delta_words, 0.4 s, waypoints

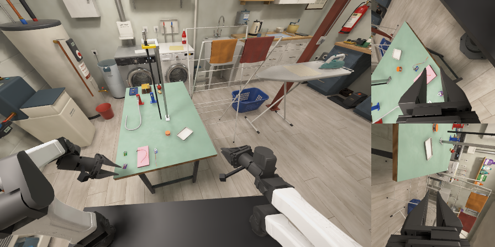R 184 539 320, -31 41 86, -20 -91 36, 17. L -306 549 227, 68 71 18, -28 49 -83, 30. Camera 1507, 0 73 69, 100 0 0

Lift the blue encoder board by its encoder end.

R left 70 down 18 away 30 tipaway 5 ccw 22 tipright 15 L right 26 up 3 away 16 tipaway 13 cw 18 tipleft 15
